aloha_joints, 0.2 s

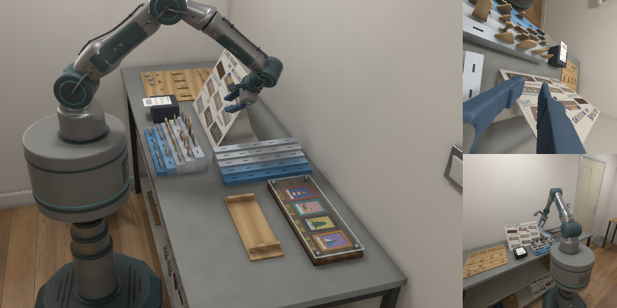R joints 8 43 87 34 88 -26, 543 70 217, -42 62 -67, 8 76 65, 29. Torso joints 194. Base. Camera 302 -1531 974, 14 84 -52, 99 -14 3
[0.134, 0.745, 1.513, 0.588, 1.528, -0.446, 0.32, 0.194, 0.000, 0.000, 0.000]

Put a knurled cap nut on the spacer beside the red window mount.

[-0.018, 0.653, 1.634, 0.515, 1.402, -0.300, 0.32, 0.194, 0.000, 0.000, 0.000]
